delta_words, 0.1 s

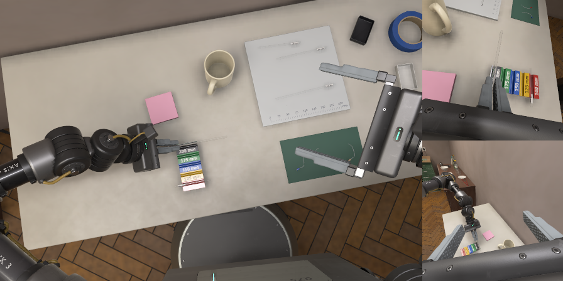R 145 523 104, -88 34 34, 23 -31 92, 110. L -104 978 105, 67 73 13, 19 0 -98, 5. Camera 1886, -1 99 12, 100 1 0

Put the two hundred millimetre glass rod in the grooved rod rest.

R right 1 away 1 L left 11 down 18 near 4 tipaway 0 close 5
